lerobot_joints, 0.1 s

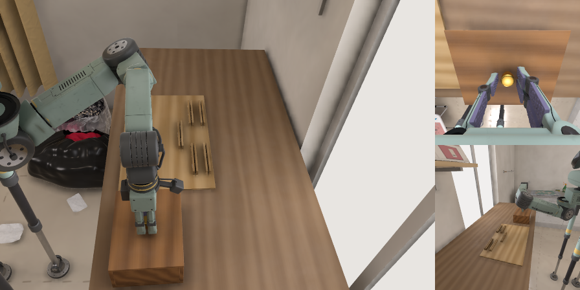R joints -36 109 74 119 66 94 -87, 573 -188 120, 0 0 -100, 0 -100 0, 36. Torso joints 580. Base. Camera 627 -675 887, 13 68 -72, 99 -10 8
{"j1.pos": -35.5, "j2.pos": 108.9, "j3.pos": 74.0, "j4.pos": 118.7, "j5.pos": 65.8, "j6.pos": 94.0, "j7.pos": -86.9, "grip.pos": 30, "t1.pos": 580.4, "forward.pos": 0.0, "left.pos": 0.0, "turn_left.pos": 0.0}

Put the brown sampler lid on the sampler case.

{"j1.pos": -35.5, "j2.pos": 109.1, "j3.pos": 73.8, "j4.pos": 118.6, "j5.pos": 65.6, "j6.pos": 94.1, "j7.pos": -86.8, "grip.pos": 30, "t1.pos": 580.4, "forward.pos": 0.0, "left.pos": 0.0, "turn_left.pos": 0.0}
